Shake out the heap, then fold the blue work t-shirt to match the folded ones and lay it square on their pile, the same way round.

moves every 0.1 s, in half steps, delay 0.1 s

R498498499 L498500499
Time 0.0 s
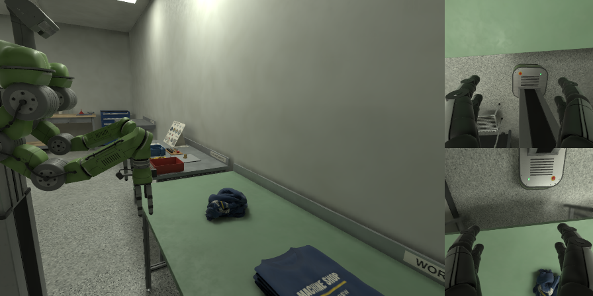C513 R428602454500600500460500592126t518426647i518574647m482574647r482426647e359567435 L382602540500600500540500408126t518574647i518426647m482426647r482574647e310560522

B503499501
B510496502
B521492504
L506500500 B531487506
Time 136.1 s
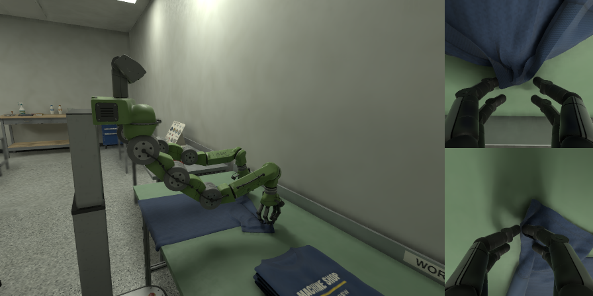C513 R564645502505600503412506452000t518497643i518513645m482531646r482476646e490603478 L547642599527595515452500588046t518531647i518469646m482470647r482530647e455583567

L494432500
L494432498497500501500
L492434499497500503500
L487434500499500504500
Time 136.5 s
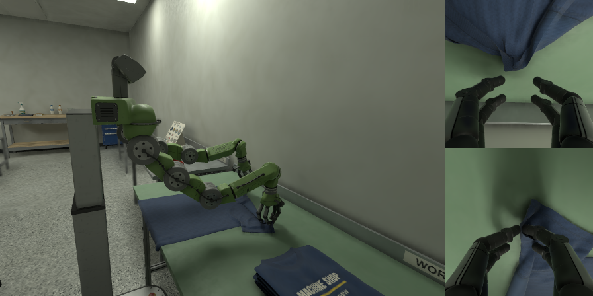C513 R564644502505600503412506452000t518497643i518513645m482531646r482476646e490603478 L547628599527595514452501588046t518531647i518469646m482470647r482530647e456579568

L482438498499500504500
L476436497497500503500
L470440497496500505500
L466442495
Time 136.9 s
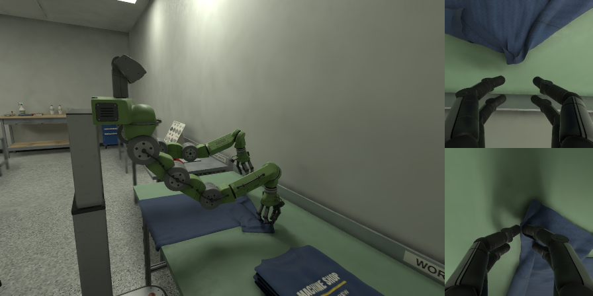C513 R564645502505600503412506452000t518497643i518513645m482531646r482476646e490603478 L542614598525596513452501588046t518531647i518469646m482470647r482530647e456577568

L462444494499500504500
L459446496498500506500
L458448495
L458454493499500504500
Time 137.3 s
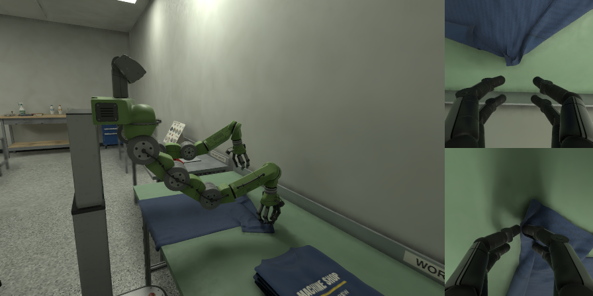C513 R564645502505600503412506452000t518497643i518513645m482531646r482476646e490603478 L534603597523597512452501588046t518531647i518469646m482470647r482530647e454575568

L472472495
hold
hold
hold
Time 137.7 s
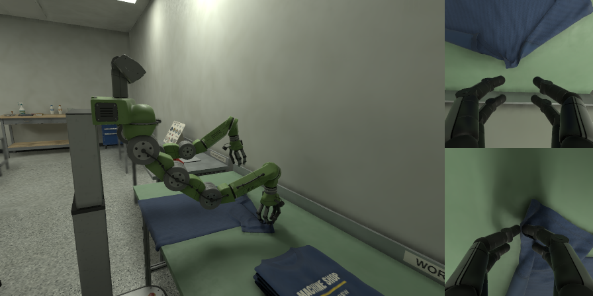C513 R564644502505600503412506452000t518497643i518513645m482531646r482476646e490603478 L531599597522597511452500588046t518531647i518469646m482470647r482530647e453574568

hold
Rt500487503i500508501m500489500r500504500
Rt500472503i500516501m500494500r500499500
Rt500467502i500521501m500499500r500496500
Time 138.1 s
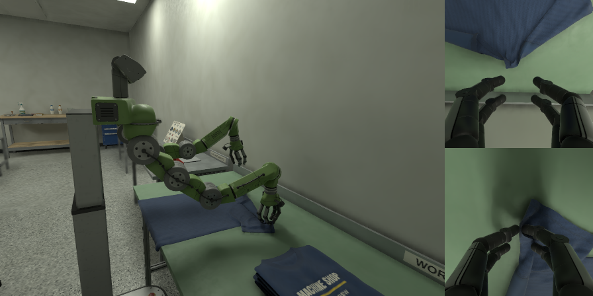C513 R564645502505600503412506452018t518484646i518518646m482525646r482477646e490603478 L531599597521597511452500588046t518531647i518469646m482470647r482530647e453574568

Rt500485501i500512501
Rt500499500i500503500
Rt500505500
Rt500504500i500498500r500499500
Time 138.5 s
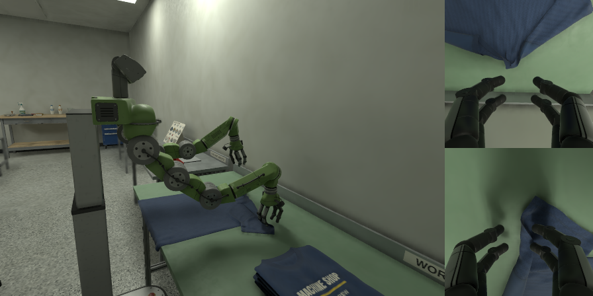C513 R564645502505600503412506452043t518470646i518529646m482528646r482473647e490603478 L531599597521597511452500588046t518531647i518469646m482470647r482530647e453574568

hold
hold
hold
R498476499 L489510501499506504500t500497500i500502501m500502500r500498500
R500454500 L482522503498512506500t500497499i500504500m500505499r500494499
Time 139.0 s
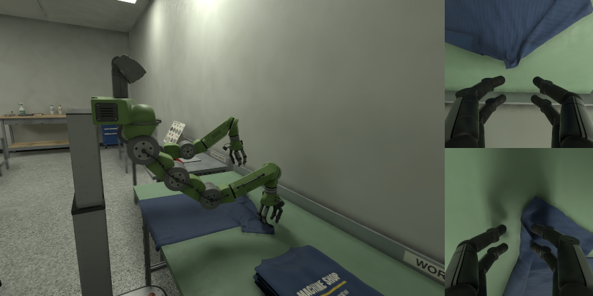C513 R564643502505600503412505452040t518472646i518528646m482528646r482472647e490602478 L531600597520597511454500589045t518530647i518469646m482470647r482530647e453575568

R501444503 L480528502499514508500t500490497i500513497m500514496r500485496
R499446504 L479528502499516508500t500498499i500503499m500503499r500497499
R493452510499500502500 L477532501499518510500t500502501i500498501m500496501r500504501
R486458519499500504500 L475534500497520510500m500493502
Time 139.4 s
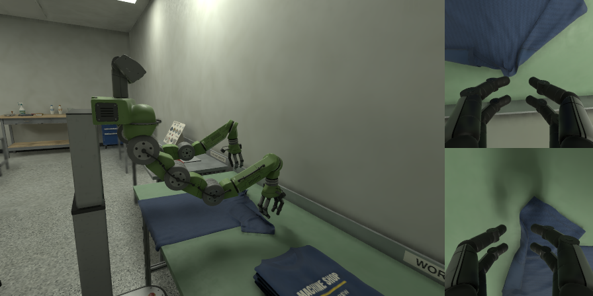C513 R564632503505600503412505452040t518472646i518528646m482528646r482472647e493598479 L527607597515599508465498594035t518526646i518475646m482476645r482524646e451577569

R478466529497500503500 L477528499497518510500
R473474538497500503500 L480520498498514508500
R470480541499500504500 L482518496498512506500
R468482540499500504500 L484516497498510506500
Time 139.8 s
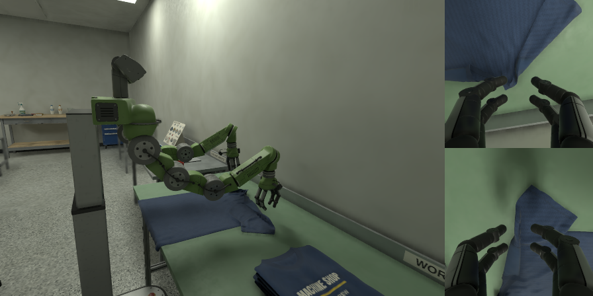C513 R560626511502600501412502453040t518472646i518528646m482528646r482472647e492594483 L523613597510599505476498597039t518528647i518472647m482472646r482527647e449579569

R468486540 L486514498498510506500
R470490543499500502500 L486516498498512506500
R470494543499498504500 L485520500498512506500
R470496543 L485522500499512504500
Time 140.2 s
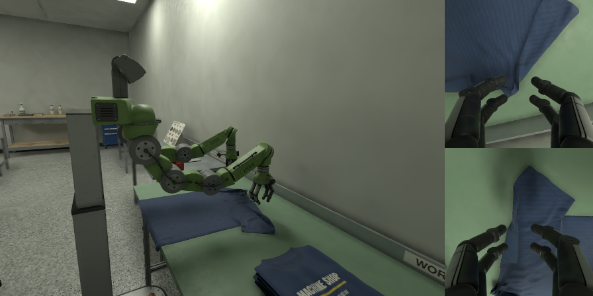C513 R554625520500600500412500452040t518472646i518528646m482528646r482472647e489590488 L520617596506600503484498599039t518528647i518472647m482472646r482527647e448580569

R470500543e487490521 L486522498499512504500e497510501
R470500543e485492520 L486522498498510506500e501516503
R470500543e489496522 L486522498498510506500e503516503
R470506541e488498519 L486526498499510504500e497510501
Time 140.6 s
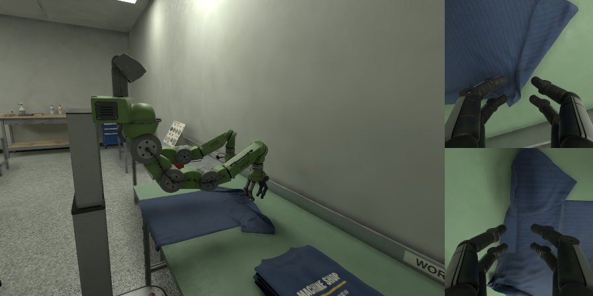C513 R548625529500600500412500452040t518472646i518528646m482528646r482472647e485589492 L518622596502600501493499600039t518528647i518472647m482472646r482527647e447583569

R470508541e490498520 L488524498499510504500e499506502
R471510537 L490522499499508504500e499506502
R482506524 L492512499
L496500499500502500500
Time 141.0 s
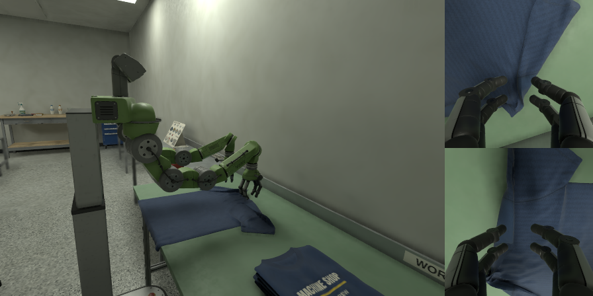C513 R543627537500600500412500452040t518472646i518528646m482528646r482472647e482589496 L516627596500600500499500600039t518528647i518472647m482472646r482527647e446585569

hold
hold
R497498497
hold
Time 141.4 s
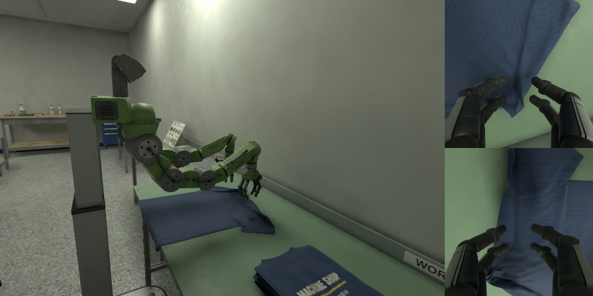C513 R543627537500600500412500452040t518472646i518528646m482528646r482472647e482589496 L516627596500600500499500600039t518528647i518472647m482472646r482527647e446585569

R498502506t500505500i500495500m500495500r500505500 L498504499t500495500i500505500m500505500r500496500
R501512517 L500514500t500491498i500514497m500513497r500486497
R503520524t500503499i500495499m500496499r500505499 L502520501t500499500i500502500m500501500r500498500
R502522526t500512496i500482494m500482494r500519494 L504524501t500496499i500506498m500506499r500494498
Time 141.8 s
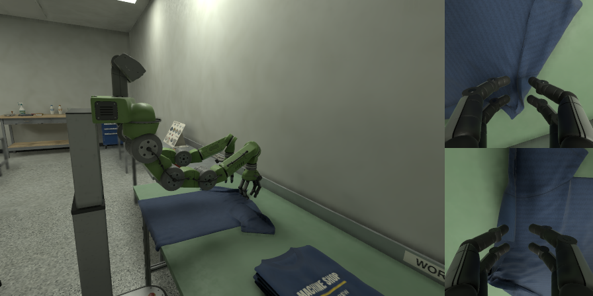C513 R543630540499600500412499452031t518477646i518523646m482524646r482477646e483590498 L517630596500600500499500600025t518522646i518481646m482480645r482519646e447586569

R500522525t500504499i500495499m500495499r500505499 L502524501t500501501i500496501m500497501r500504501
R500524521501502498500t500509498i500488497m500488497r500512497 L501526498
R499528516t500494502i500509503m500509503r500491503 L501526498r500503501
R498530514t500493502 L501528498
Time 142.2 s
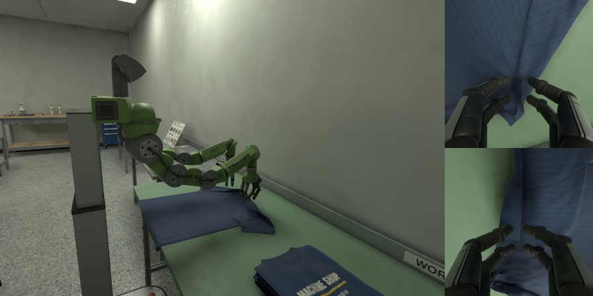C513 R544636546500600499412500452013t518484644i518513644m482514644r482487644e484591500 L518636596500600500499500600029t518522647i518477646m482477646r482523646e447588569

R497532510 L499530497
R496534507m500504501 L498530499
R496534505 L499530497
R497534503 L499530497
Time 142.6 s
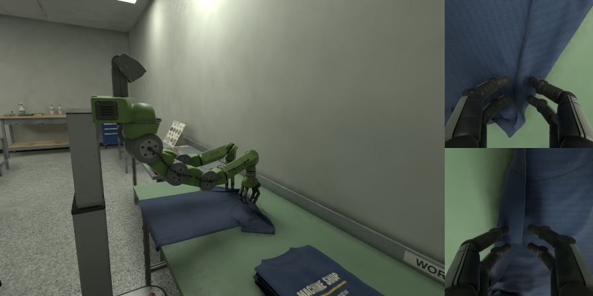C513 R544643548500600499412500452029t518477646i518522646m482523646r482478646e483592501 L518643596500600500499500600029t518523647i518477646m482477646r482523646e446591569

R497526501r500499500 L498522499
L496508499
R497500497 L496500499
hold
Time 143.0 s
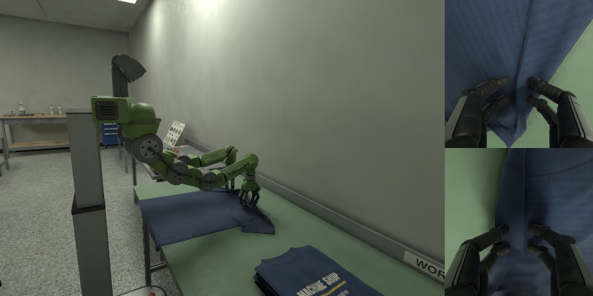C513 R544647548500600500412500452030t518477646i518523646m482523646r482477646e483593501 L518646596500600500499500600029t518523647i518477646m482477646r482523646e446592569

hold
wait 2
L501498498
hold
hold
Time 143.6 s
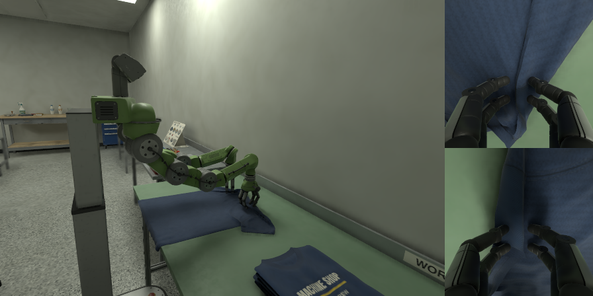C513 R544647548500600500412500452030t518477646i518523646m482523646r482477646e483594501 L519646596500600500499500600029t518523647i518477646m482477646r482523646e446592569

hold
R499500497t500504500i500496500m500496500r500504500 L496498499t500495500i500505500m500504500r500496500
R499502497
Rt500504500i500496500m500495500r500504500 Lt500495500i500505500r500495500
R496500499t500504500i500496500m500495500r500504500 Lt500495500i500505500m500504500r500495500
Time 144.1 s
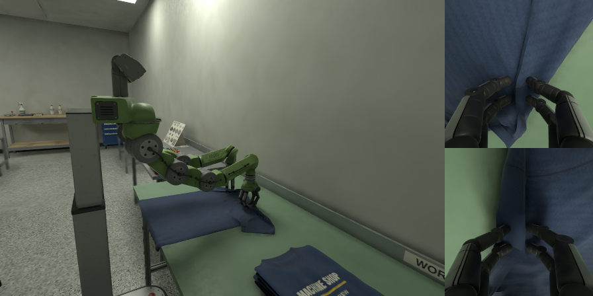C513 R544647548500600500412500452023t518480646i518519646m482519646r482481646e483594501 L518646596500600500499500600020t518518647i518481646m482480646r482519646e446592569

Rt500504500i500496500m500496500r500504500 Lt500495500i500505500r500495500
Rt500504500i500496500m500495500r500504500 Lt500495500i500505500m500504500r500495500
Rt500504500i500496500m500495500r500504500 Lt500495500i500505500m500504500r500495500
Rt500504500i500496500m500495500r500504500 Lt500495500i500505500m500504500r500495500
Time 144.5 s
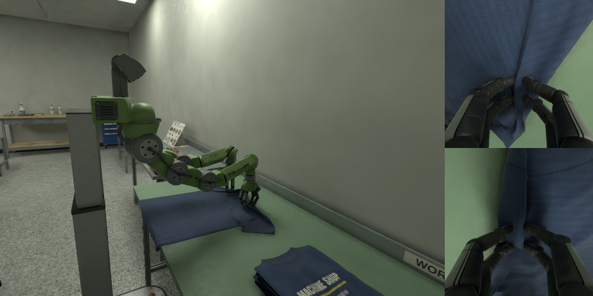C513 R544647548500600500412500452014t518485646i518515646m482514647r482485646e483594501 L518646596500600500499500600008t518511647i518487647m482485646r482513647e446592569

Rt500504500i500495500m500495500r500504500 Lt500495500i500505500m500504500r500495500
Rt500505500i500495500m500495500r500505500 Lt500495500i500505500m500504500r500495500
Rt500505500i500495500m500495500r500505500 Lt500495500i500505500m500504500r500495500
Rt500505500i500494500m500495500r500505500 Lt500494500i500506500m500504501r500495500
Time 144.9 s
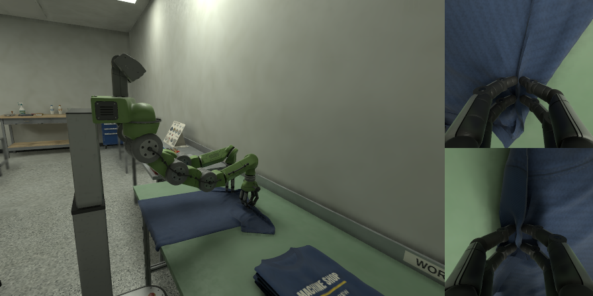C513 R544647548500600500412500452005t518490647i518511647m482508647r482489647e483594501 L518646596500600500499500600000t518507647i518491647m482489646r482508647e446592569

Rt500505500i500494500m500495500r500505500 Lt500493499i500507499m500504500r500495500
Rt500505500i500493499m500494500r500505500 Lt500497499i500503499m500505500r500494500
Rt500506500i500492499m500494500r500506500 Lt500497498m500506499
Rt500502499i500496499m500494499r500507499 Li500504498m500507499
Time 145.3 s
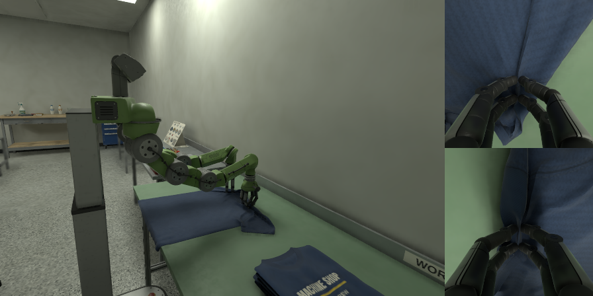C513 R544647548500600500412500453001t518492648i518509649m482506649r482491648e483593501 L518646596500600500499500600000t518506648i518490648m482490648r482506649e446592569

Ri500496498r500509498 Lm500509498
Rt500516493i500478489m500479489r500520490 Lt500486493i500520490m500519490r500480489
Rt500529484i500462475m500463474r500535476 Lt500473484i500537476m500536476r500462474
Rt500538473i500450457m500451455r500547458 Lt500463472i500549458m500548458r500450455
Rt500538472i500449456 Lt500463472i500550458m500549458
Ri500449457
Rt500537473
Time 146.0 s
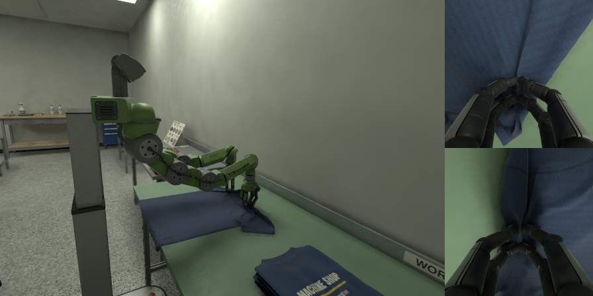C513 R544647548500600500412500452000t518494648i518509648m482504648r482495647e483593501 L518646596500600500499500600000t518505647i518491648m482491648r482505648e446592569

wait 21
R504490499501500498500 L498486506500504500500
R510478501503502497500 L498476514501508498500
R512470502503502497500 L498470518501510496500
R510468503503502497500 L499470516501510496500
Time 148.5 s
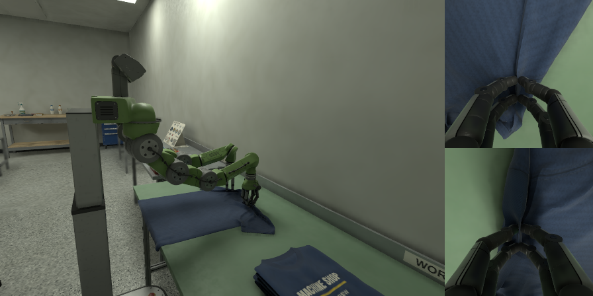C513 R546644549502600501412502453000t518494648i518509648m482504648r482495647e484592501 L519642598501600500504500600000t518505647i518491648m482491648r482505648e446591570

R510468503504502495500 L499470516503512499500
R510472501502502494500 L498472514503510499500
R506482500501502498500 L498482508503506499500
L497492503
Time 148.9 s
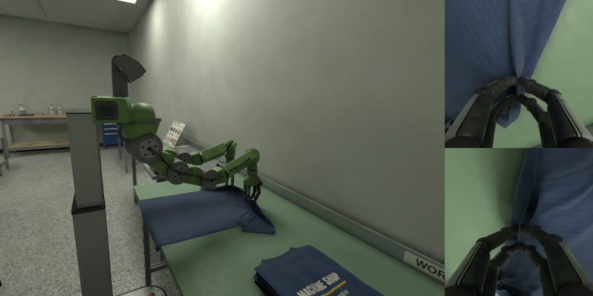C513 R548639550504600502411505455000t518494648i518509648m482504648r482495647e485590501 L519637602503600502511498599000t518505647i518491648m482491648r482505648e447588572

hold
hold
hold
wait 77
R504498501501502496500 L499498510501508498500
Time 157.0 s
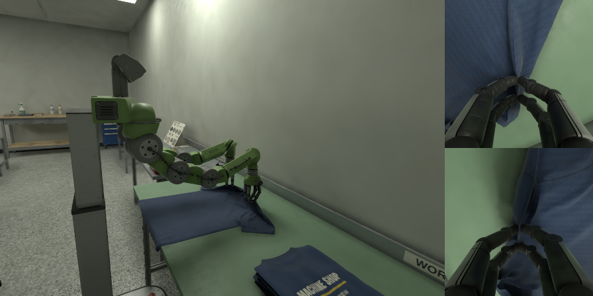C513 R548639550504600502411505455000t518494648i518509648m482504648r482495647e485590501 L519637602503600502511498599000t518505647i518491648m482491648r482505648e446588572

R511498504504504493500 L499498523501516498500
R513498506504506493500 L497498529501520498500
R513498504504506493500 L496496526503522497500
R513498504504506493500 L496498526503520497500
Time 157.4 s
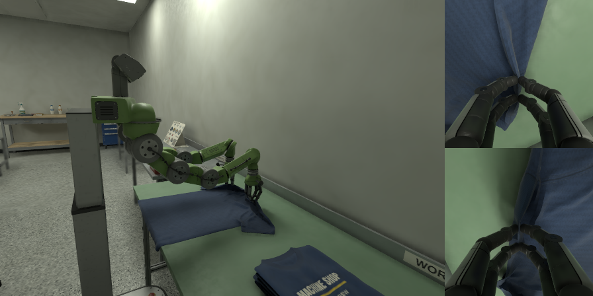C513 R551639551508600504410509458000t518494648i518509648m482504648r482495647e485590501 L519637607504600502522497597000t518505647i518491648m482491648r482505648e446587574

R514498502504506495500 L496498526503520497500
R513498504504506495500 L496500526503520499500
R513502504504506493500 L497502524503520499500
R513508504504506495500 L496508526503518499500
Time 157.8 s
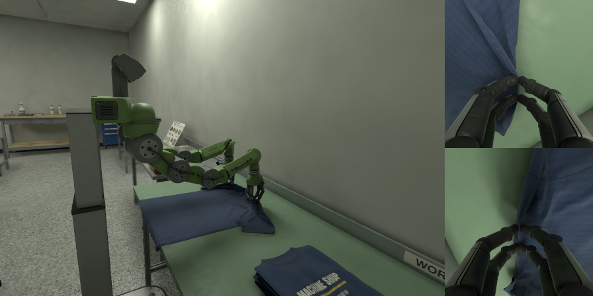C513 R555639552513599507408514462000t518494648i518509648m482504648r482495647e486590501 L519637613506600503537495593000t519505647i518491648m482491648r482505648e446586577

R511512504503506497500 L497514524503516499500
R512514502503506497500 L495518522503516499500
R510518501503504497500 L496520520503516499500
R510518501504504495500 L495524517503514499500
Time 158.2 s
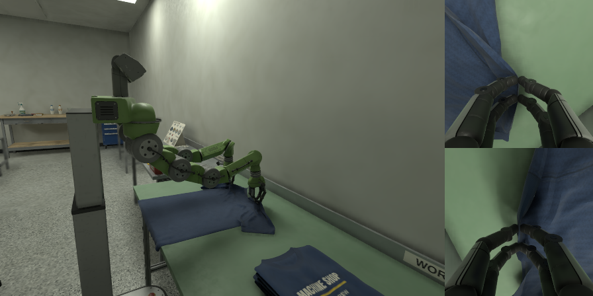C513 R558642553515599508407517467000t518494648i518509648m482504648r482495647e487589502 L519641618507600504548494587000t519505647i518491648m482491648r482505648e446586580

R508518501504504495500 L495522515503512499500
L495512509
L497502501
hold
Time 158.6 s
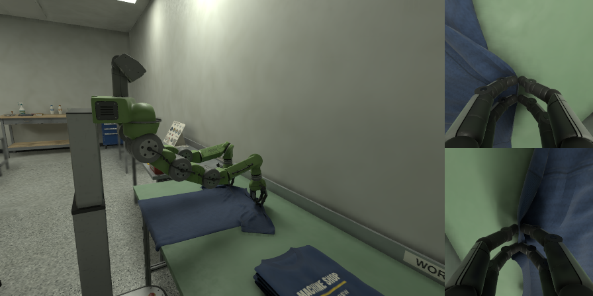C513 R560645554518598510407520469000t518494648i518509648m482504648r482495647e486590501 L518645621508600504554492584000t519505647i518491648m482491648r482505648e445586581

R499500497 L497496497500502500500
hold
L498498499
hold
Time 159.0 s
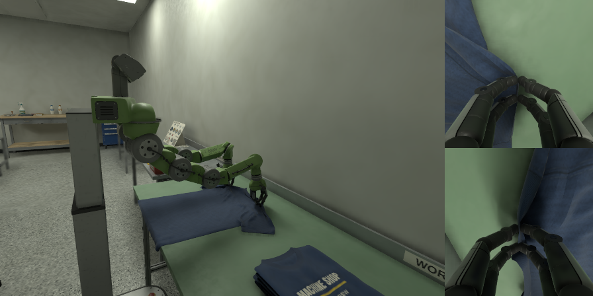C513 R560645554518598510407520469000t518494648i518509648m482504648r482495647e487590501 L518645621508600504555493583000t519505647i518491648m482491648r482505648e446586581

hold
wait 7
R499500497
R503500499t500532478i500454465m500457464r500540467 L499498502t500469478i500544466m500543466r500457464
R506500500501500498500t500512491i500477485m500481485r500517487 L502500507501500498500t500489491i500522486m500521486r500480485
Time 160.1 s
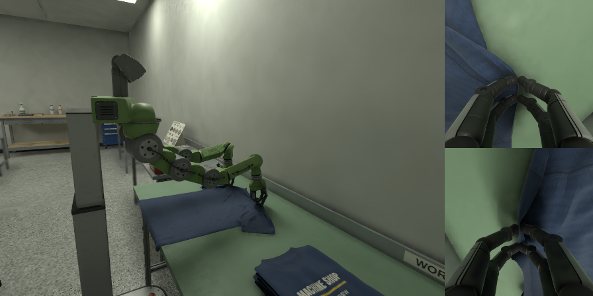C513 R560646554518598510407520469000t518493648i518509648m482504648r482495647e487589502 L519645621508600504555492583000t519505647i518491648m482491648r482505648e446585581

R510500501t500488498i500507497m500511497r500489498 L503500509501500496500t500513498i500493497m500493497r500510497
R510500501501500496500t500482499i500517499m500521499r500480500 L504498508503500497500t500519500i500483499m500484499r500520499
R510498501t500480501i500521501m500524501 L504496508t500521501i500479501m500480501r500523500
R508498502501500496500t500489501i500514501m500522501 L504498508501500498500t500511501i500487502m500487502r500515501
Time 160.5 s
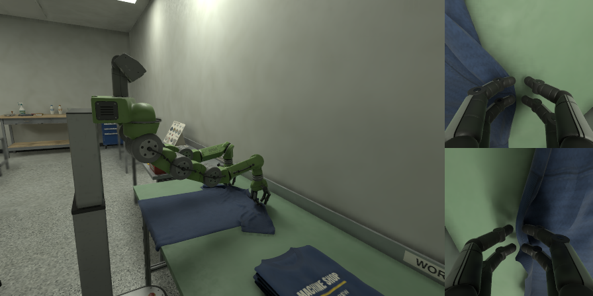C513 R563646555519598510407522469029t518476646i518521646m482520646r482480646e488587502 L520645624509599505555491583029t519523646i518478646m482478646r482521646e447584582

R510496503503500497500t500498500i500505500m500515500 L503498509501500496500t500502500m500496500r500505500
R508500502504500495500m500510500 L502498507503500497500
R508500501i500499500m500505501 L502498507503500497500i500501500m500501500r500499501
R508498501502500494500m500502501 L505498506501500496500
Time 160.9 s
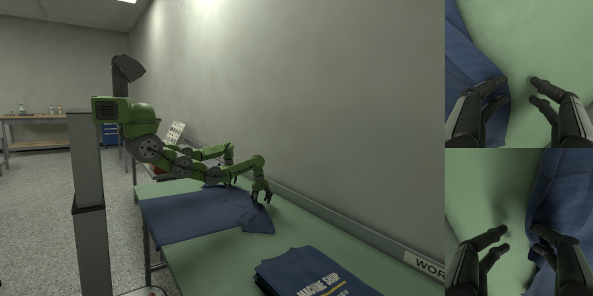C513 R565646556522597512408525469036t518474646i518527646m482533646r482475646e489586502 L521645626512599506554488583036t519526646i518474647m482474646r482526646e447583583

R510498501504500493500i500498500m500499501 L504498508502500494500
R510500503504500493500m500497501 L504496508
R510500501502500494500m500496501 L504498508503500497500
R510500501502500494500m500496501 L504496508503500497500
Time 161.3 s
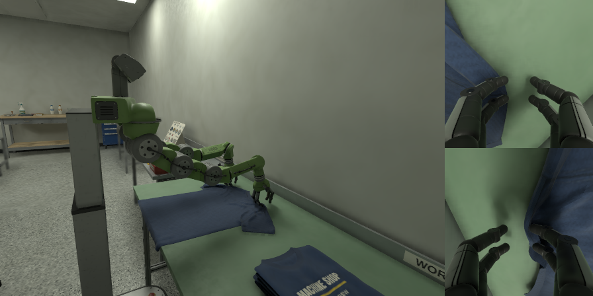C513 R568646557526596514409529470035t518474646i518525646m482531647r482475646e489586502 L523645628514599508554486583035t519526646i518474647m482475646r482526647e447582584

R510500501504500495500m500496500 L502498507503500497500
R508500501504500495500m500496500 L504496508502500494500
R508498501502500492500m500496500 L504498508502500494500
R508498501502500494500i500501500 L502498507
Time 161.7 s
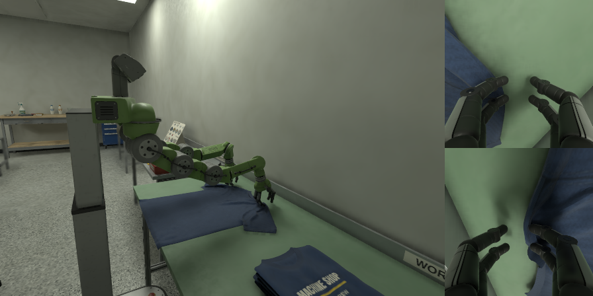C513 R571646558530594516410533471035t518474646i518525646m482527647r482475646e489586502 L524645630518598509553483583035t519526646i518474647m482475646r482526647e447582584

R506498500503500497500m500497500 L501496504503500499500
hold
hold
hold
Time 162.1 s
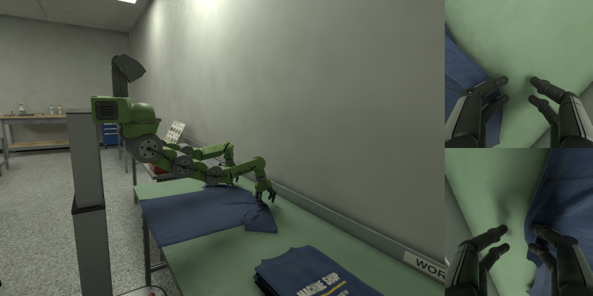C513 R572646558531594517411535471036t518474646i518526646m482524646r482475646e489586502 L525645631518598510553482583035t519526646i518474647m482475646r482526647e447582585

Rm500501500
hold
Ri500499500 L495498494
hold
Rm500501500
Ri500500501m500502501
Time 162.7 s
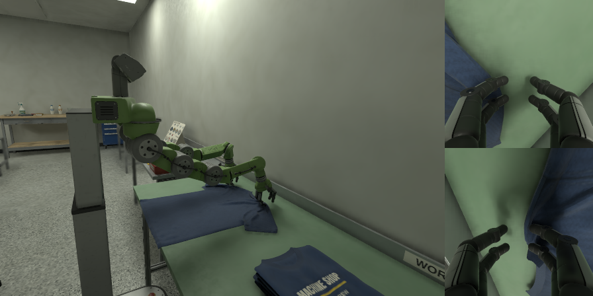C513 R572646558531594517411535471035t518474646i518525646m482524646r482475646e489586502 L525645631518598510553482583035t519526646i518474647m482475646r482526647e447583584

hold
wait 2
R495468494t500494500i500506500m500508500r500494500 L494464500t500506500i500494500m500494500r500506500
R495434490t500489500i500513499m500515500r500488500 L489432501t500511500i500489500m500488500r500511500
R492418485498500499500t500485500i500517499m500519499r500484500 L484420499500502500500t500516500i500484500m500484500r500516500
